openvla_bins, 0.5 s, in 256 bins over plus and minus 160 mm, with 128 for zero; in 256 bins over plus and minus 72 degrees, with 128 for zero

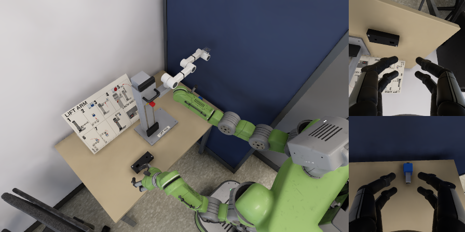R 138 -111 1336, 42 4 91, 73 58 -36, 46, tips 19 -31 146, 18 31 147, -18 32 146, -18 -31 146. L -159 284 937, -60 14 79, -48 72 -50, 37, tips 18 26 147, 18 -27 147, -18 -27 147, -18 27 147. Base. Camera 1860, 2 -55 -83

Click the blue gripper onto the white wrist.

141 130 152 128 128 128 94 128 128 128 128 128 128 128 128 128 128 128 128 128 128 128 128 128 128 74 128 128 128 128 128 128 128 128 128 128 128 128 128 128 128
